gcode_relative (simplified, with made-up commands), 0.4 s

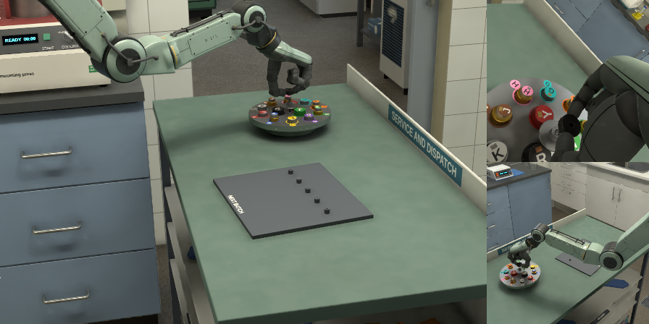R 743 211 972, 3 1 -100, 97 22 3, 12, tips 22 35 129, 23 76 131, 8 54 76, -13 52 68. Base. Camera 75 -1654 1640, 25 88 -39, 96 -29 -3

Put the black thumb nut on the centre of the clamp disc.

G91 G1 X1.3 Y-0.1 Z-5.6 A0.0 B0.0 C0.0 S0.0
